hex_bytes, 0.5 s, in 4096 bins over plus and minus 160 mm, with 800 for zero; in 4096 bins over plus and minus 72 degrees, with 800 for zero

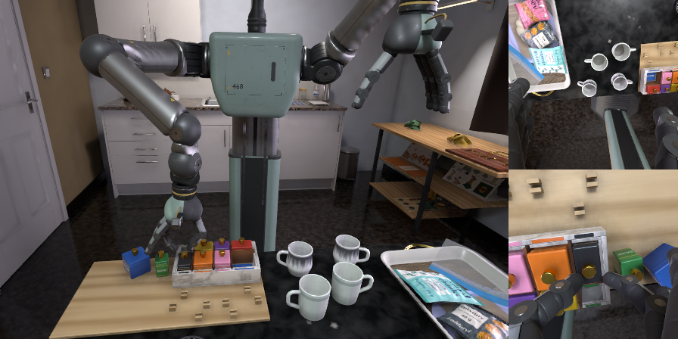R -178 461 639, -8 100 -2, -99 -9 -10, 21, tips 0 -20 144, 23 82 144, 0 18 146, -23 78 145. L 276 67 558, 0 100 0, -100 0 4, 126, tips 0 76 145, 23 -74 147, 0 -74 147, -23 -74 147. Base. Camera 1322, 1 35 94, 100 -2 0

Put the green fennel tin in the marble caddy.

72BA9F7E980E80B74ECEF8007FF8118008B67728008008008008ED766800802800800800800000800800800800800800800800800800800800800800800
